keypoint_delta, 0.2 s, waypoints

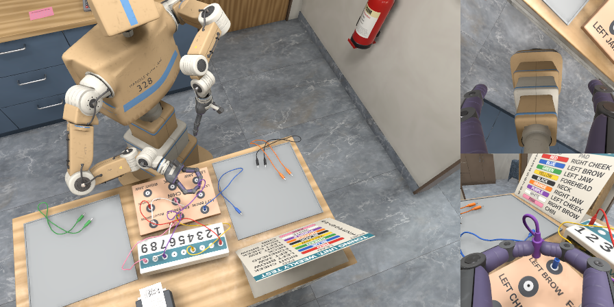R -75 1182 495, 89 25 -39, -38 -9 -92, 5, tips 0 -12 130, 0 10 130. L -65 1122 767, 0 100 0, -50 0 -87, 126, tips 0 75 146, 0 -74 147. Base. Camera 1310, 3 88 48, 100 -3 0

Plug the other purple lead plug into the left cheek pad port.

R498540499501495498504499507t500513492i500480486 L500500500 B500500500
